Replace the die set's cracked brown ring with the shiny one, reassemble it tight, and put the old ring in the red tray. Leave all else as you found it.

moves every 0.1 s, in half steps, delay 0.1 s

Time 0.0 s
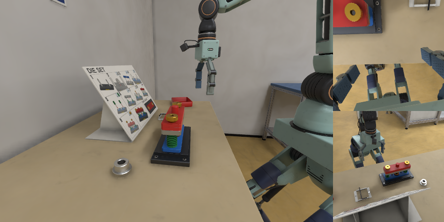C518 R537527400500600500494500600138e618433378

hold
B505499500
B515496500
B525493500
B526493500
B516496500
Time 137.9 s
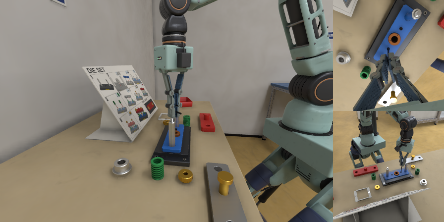C518 R505535360500600500574500567004e587440379

R498504502500382500500
R500504500500380500500
R500504500500382500500
R500504500500380500500
R498504500500382500500e494506525
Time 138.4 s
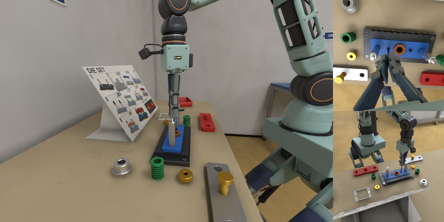C518 R505535360500600500473500596004e585441384

R498502500500384500500
R498502500500382500500
R500502500500380502500
R500502500500382502500
R498502500500382500500e490512535
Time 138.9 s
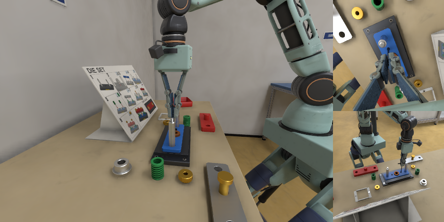C518 R505535360500600501405500530004e584442390

R498502500500384500500
R498502502498382500500
R500502500498380500500
R500502500500382500500
R500502500500392502500
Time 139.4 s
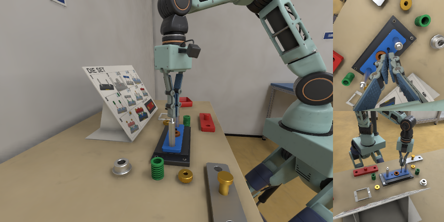C518 R505535360500600500439500421004e581446399

R498502500500432500500
R498502500500476500500e493510515
hold
R500502500
R500500500
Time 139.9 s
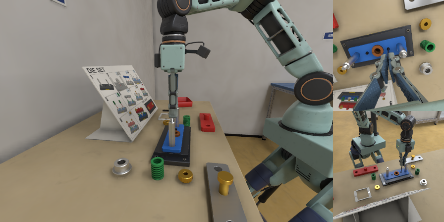C518 R505535360500600500487500401004e579449404

R500494500500506500500
R500486500500514500500
R500482502500542500500
R502484502498572500500
R501486504498592500500
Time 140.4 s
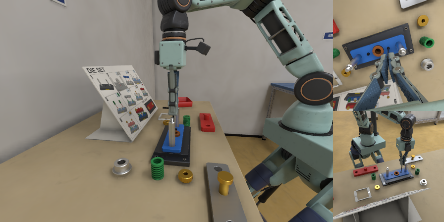C518 R505533361499600500472500404004e581447402

R502488509500600500500
R503492513500604498500
R505494515500606498500
R504496517500606500500
R504498519500606500500
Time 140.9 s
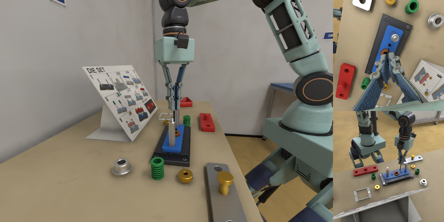C518 R506530363500600500410500457004e586442394

R506498520498606500500e515490487
R506498520498606500500e513492488
R505496522500606500500e513492487
R504496519500606498500
R504498519500608498500
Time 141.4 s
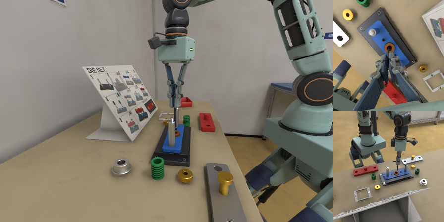C518 R507529368499600499415500553004e590439390

R504498519500606500500
R506498518500606500500
R506496520500606500500
R504498519500606500500
R504498519498604500500
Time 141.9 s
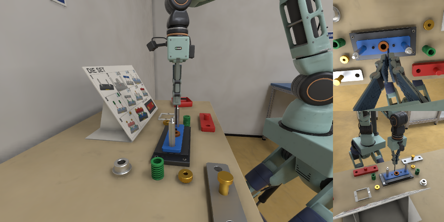C518 R509529374500600500511500599004e593438386

R504498519498606500500
R506500520500608500500
R505504515500608498500
R504506511500604498500
R502510509500606500500e500500500
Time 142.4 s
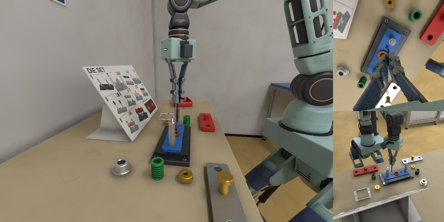C518 R510529379500600500590500544004e595437383

R501514504500606500500
R499516504500602500500
R500516500500594500500
R502512500500570500500
R500508500500544500500
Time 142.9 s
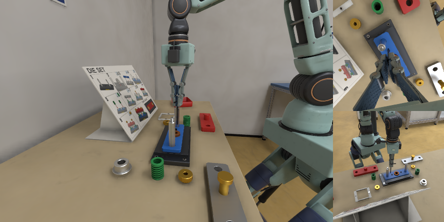C518 R510532380500600500588500452004e594437382

R498504500500522500500
hold
hold
hold
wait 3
R496504491
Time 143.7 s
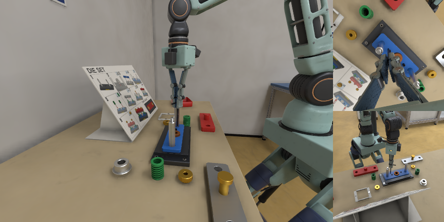C518 R510533380500600500576500435004e593437381

R489508483
R490508488
R497506497
R500506500500500502500
R502508500
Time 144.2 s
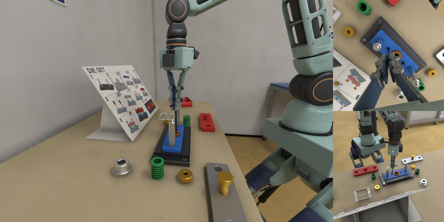C518 R508535378500600500576500435004e592438381

R500508500
R500506500
R500506500
hold
hold
R500504500500452498500
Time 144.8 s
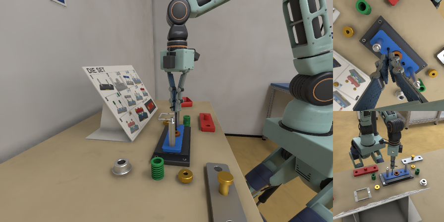C518 R508536378499600500576500435004e592438381

R500504500500402498500
R500504500500384500500
R500504500500384500500
R500504500500382500500e496504520
R500504500500382498500
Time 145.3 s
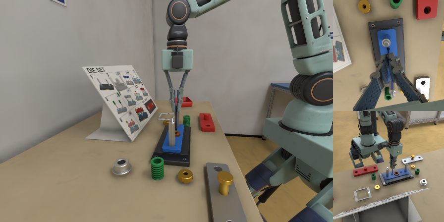C518 R509536378500600500600500508004e591438383

R500504500500384500500
R500504500500382500500
R500504500500382500500
R500502500500382498500
R500502500500382500500e495504523
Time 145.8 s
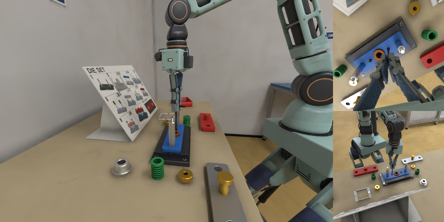C518 R509536378500600500538500593004e591439387

R500502500500382500500
R500502500500382500500
R500502500500382500500
R500502500500382500500
R500502500500384500500e496510528
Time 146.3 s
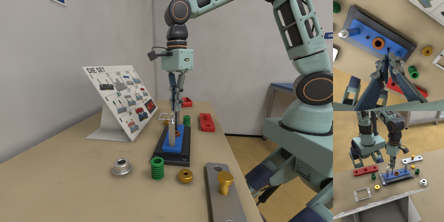C518 R509536378500600501434500575004e591439393

R500502500500384500500
R500502500500384500500
R500502500500384500500
R500502500500384500500e491514539
R500502500500384500500
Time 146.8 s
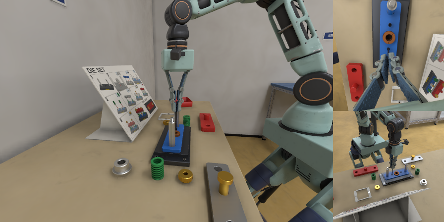C518 R509536378499600501403500475004e590442400

R500502500500382500500
R500502500500382500500
R500502500500392500500
R500502500498432500500
R498500500
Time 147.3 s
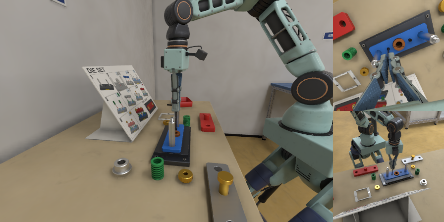C518 R509536378499600500476500403004e588446410

R500494500
R500486500500508500500
R500486498500548500500
R500496500500592500500
R500500500500612500500e506482462
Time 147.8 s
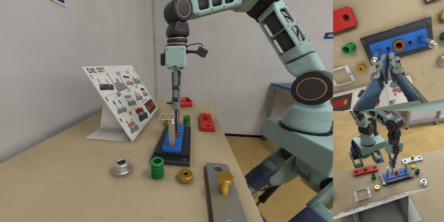C518 R509534378499600500480499402004e589446410

R500500500500616500500
R500500500500616500500
R500500498500616500500
R500500500500616500500
R500500500498616500500
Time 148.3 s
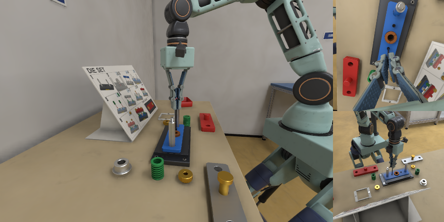C518 R508534378499600501402499480004e591441399

R500500500498616500500
R502500500500616498500e500496482
R500500500500616498500
R500500500500616500500
R500500500500616500500
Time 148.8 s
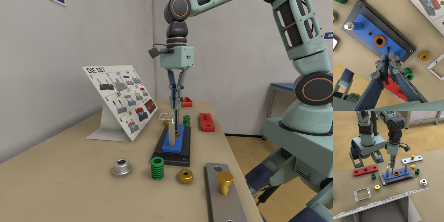C518 R509534378501600500438500579004e591439392

R500500500500616500500
R500500500500616500500
R500500500500616500500
R500500500500618500500e502498490
R500500500500618500500
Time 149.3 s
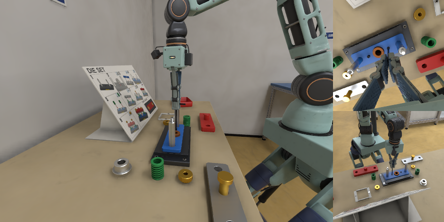C518 R509534378501600500542500591004e591438387

R500500500500618500500
R500500498500614500500
R500500500500614502500
R500500500500618502500
R500500500500616500500
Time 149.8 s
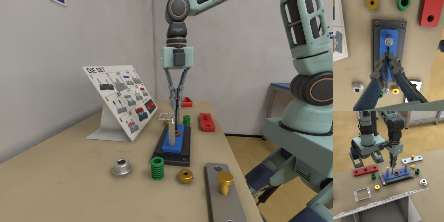C518 R508534378500600499599500515004e592438383

R500502500500608500500
R500502500500566500500
R500502500500522500500
R500508500500504500500
R500512500
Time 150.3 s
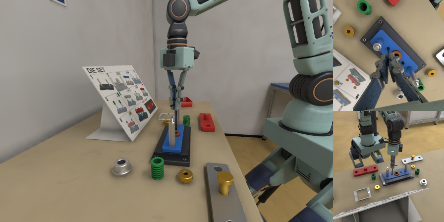C518 R508535378499600500576500435004e592437381

hold
hold
R500504500500452498500e497502514
R500504500500402498500
R500504500500384500500
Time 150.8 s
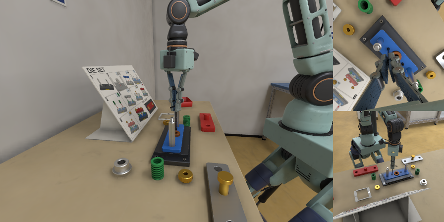C518 R508536378500600500584500446004e592438382

R500504500500382500500
R500504500500382500500
R500504500500382498500
R500504500500382498500
R500504500500382500500e497504522
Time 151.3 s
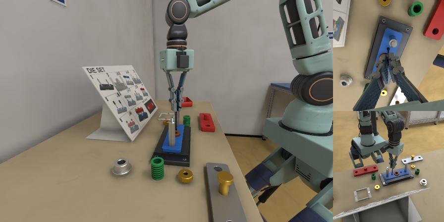C518 R508536378500600500587500550004e591438385

R500504500500380500500
R500504502500382500500
R500504500500382498500
R500502500500380500500
R500502500500380500500
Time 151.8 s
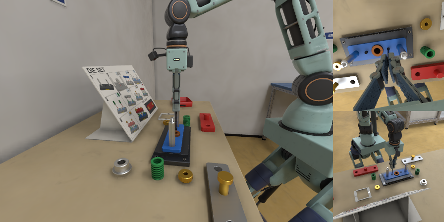C518 R508536378500600501495499600004e591439390

R500502500500382500500e496506528
R500502500500382500500
R500502502500382500500
R500502500500382500500
R500502500500382498500
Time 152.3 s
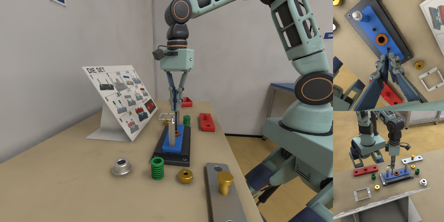C518 R509536378500600501413499550004e590440396

R500502500500382500500e494514536
R500502500500384500500
R500502500498382500500
R500502500500382500500
R500502500500382500500
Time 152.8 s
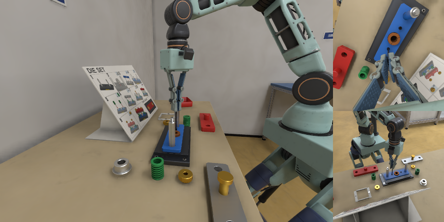C518 R509536378499600501416500446004e589443404

R500502500500388500500e487528550
R498502500498432500500
R500500500498476500500
R500494500
R500486500500508500500
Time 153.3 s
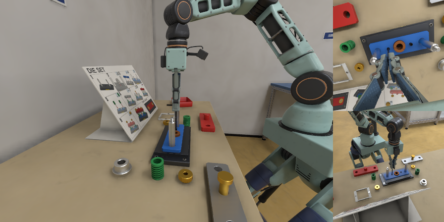C518 R508536378499600500486500401004e587448413

R500488500500548500500
R500496500500592500500
R500500500500612500500
R500500500500616500500
R500500500500618500500
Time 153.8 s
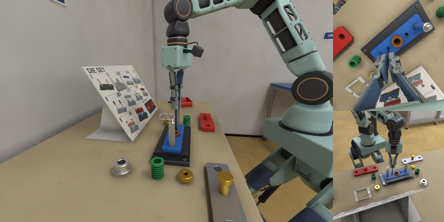C518 R508534378499600500444500417004e589444406

R500498500500616500500
R500500500498616500500e504492474
R500500500498616500500
R500500500500616500500
R500500498500616500500
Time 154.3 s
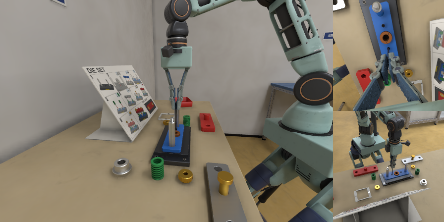C518 R508534378500600500403500524004e591441397

R500500500500614500500
R500500502500614500500
R500500500500616500500e499498487
R500500500500616500500
R502500500498616500500
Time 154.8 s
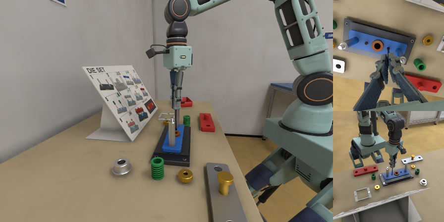C518 R508534378500600501477500597004e591439390

R500500498498618500500
R500500500500616500500
R500500500500616500500
R500500500500616500500
R500500500500616500500
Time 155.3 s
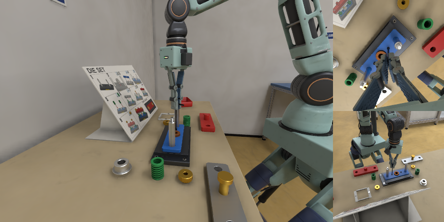C518 R509534378500600499576500564004e592438386

R498500500500616500500
R500500500500616500500e501498494
R500500500500618500500
R500502502500608500500
R500502500500568500500
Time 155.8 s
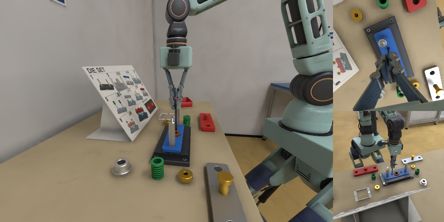C518 R508534378500600499592500461004e592438383

R500504500
R502508500500504500500
R500512500
hold
R500504500
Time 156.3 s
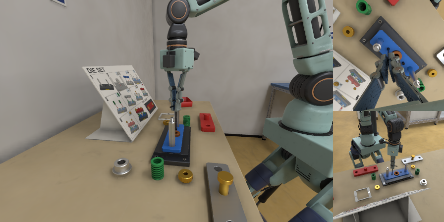C518 R508536378500600499576500435004e592438382

hold
hold
R500504500500450500500
R500504500500402500500
R500504500500384500500
R500504500500382500500
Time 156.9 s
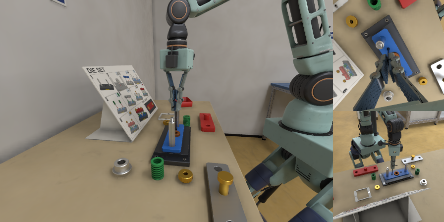C518 R508536378500600499594500465004e592438383

R500504500500382500500
R500504500500380498500e495504521
R500504500500382498500
R500504500500382500500
R500504500500382500500
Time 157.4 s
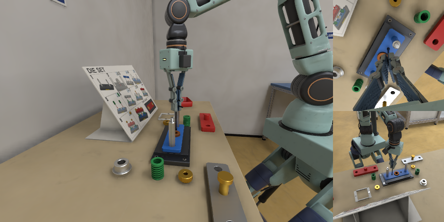C518 R508536378501600500574500568004e591438387

R500504500500380500500
R500504500500382500500
R500504500500382500500e497506524
R500504500500382500500
R500502500500382500500
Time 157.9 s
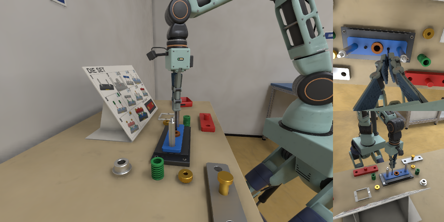C518 R509536378500600500473500596004e591439391

R500502500500382500500
R500502500500382500500e494510529
R500502500500382500500
R500502500500382500500
R500502500500380500500
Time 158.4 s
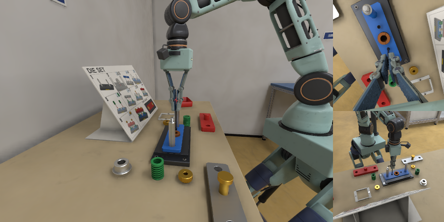C518 R509536378500600501402500520004e590441398

R498502500500382500500e491516541
R500502500500384500500
R500502500500384500500
R500502500500382500500
R500502500500390500500
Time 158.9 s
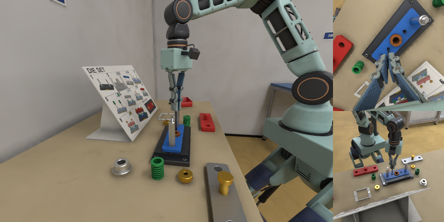C518 R509536378499600501439500421004e589445407

R500502500498430500500e490522535
R500500500
R498494500
R500486500500508500500
R500488500500548500500
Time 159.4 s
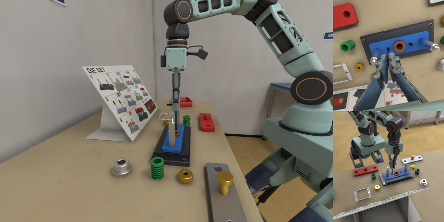C518 R508535378499600500486500401004e587448414

R500496500500592500500
R500500500500612500500
R500500500500614500500
R500500500500616500500
R500500500500616500500e503488470
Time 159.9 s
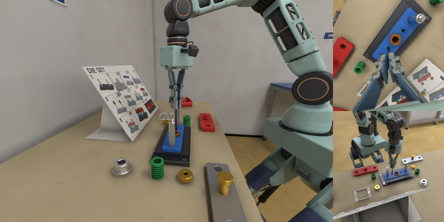C518 R509534378499600500420500440004e590443404

R500500500500616500500
R500500500500616500500
R500500498498618500500
R500500500498616500500
R500500502500616500500
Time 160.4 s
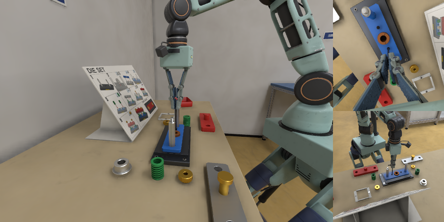C518 R508534378500600501411500545004e591440395

R500500500500616500500
R502500498500616500500e501498486
R502500500500616500500
R500500500500618500500
R498500498498616500500
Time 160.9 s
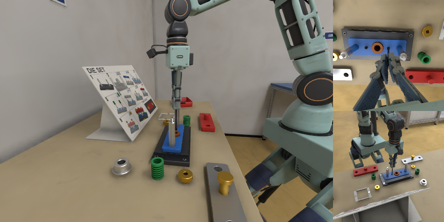C518 R509534378500600501499499600004e591439390

R500500500498614500500
R500500502500616500500
R500500500500616500500
R500500500500618500500
R500500500500616500500
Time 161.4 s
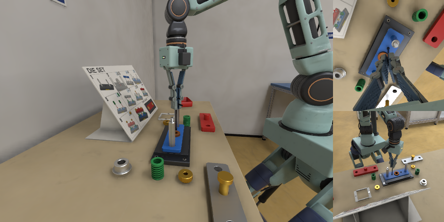C518 R508534378500600499589500546004e592438385

R500500500500616500500e502498492
R500500500500616500500
R500500502500610500500
R500502500500568500500
R500504500500524500500
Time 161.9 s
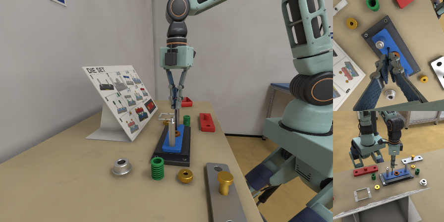C518 R508534378500600499582500443004e592438382

R500508500
R500510500
R500508500
hold
hold
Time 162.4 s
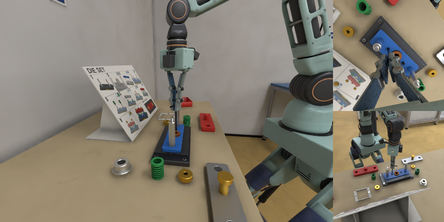C518 R508535378500600499576500435004e592438382

R500504500500452500500
R500504500500402500500
R500504500500384500500
R500504500500382500500e498504520
R500504500500380500500
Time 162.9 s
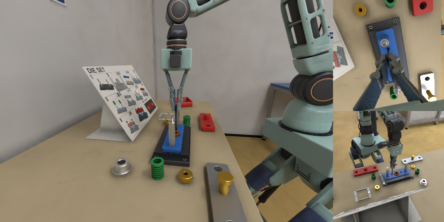C518 R508535378500600499600500497004e591438383

R500504500500382500500
R500504500500384500500
R500504500500382500500
R500504500500382500500
R500504500500382500500e497504522
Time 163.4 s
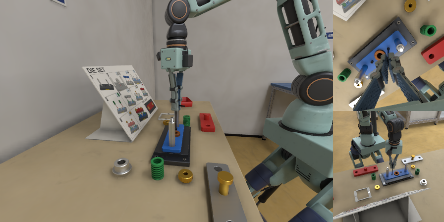C518 R508535378500600500548500588004e591439387

R500504500500382500500
R500504500500382500500
R500502500500382500500
R500502500500382500500
R500502500500380500500e496508530
